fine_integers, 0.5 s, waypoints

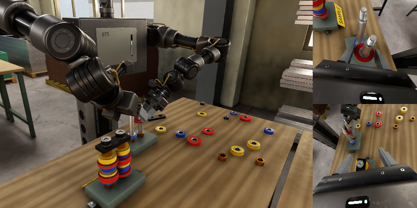R 549 -240 258, -31 68 -67, 91 41 0, 78. L 362 -53 123, -20 -72 -67, -96 27 0, 59. Base. Camera 1010 -574 518, -67 64 -37, 68 73 2
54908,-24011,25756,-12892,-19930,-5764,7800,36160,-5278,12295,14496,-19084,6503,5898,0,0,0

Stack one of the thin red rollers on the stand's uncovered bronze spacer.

54883,-24011,25763,-12890,-19931,-5765,7800,36166,-5276,7151,14520,-19080,6529,4907,-2,1,-1
